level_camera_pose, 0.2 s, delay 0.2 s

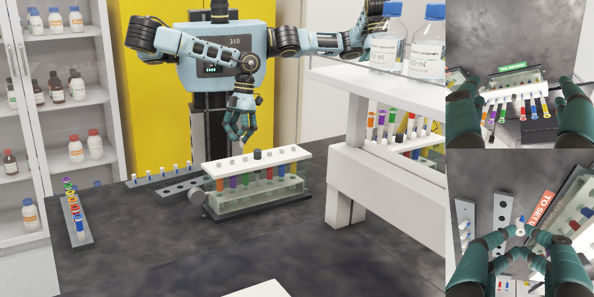R 33 462 1225, -14 97 -21, 74 -4 -67, 6, tips 18 -10 129, 19 12 131, -19 5 127, -19 -5 127. L 491 322 1381, 5 97 -26, 98 0 18, 112, tips 19 66 131, 19 -66 131, -19 -66 131, -19 66 131. Base. Camera 615, -1 38 93, 100 3 0
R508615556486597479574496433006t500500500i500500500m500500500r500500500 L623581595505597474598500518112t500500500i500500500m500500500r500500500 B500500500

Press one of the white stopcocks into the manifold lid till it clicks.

R522611548500597474598496483000t500523487i500462473m500473481r500527480
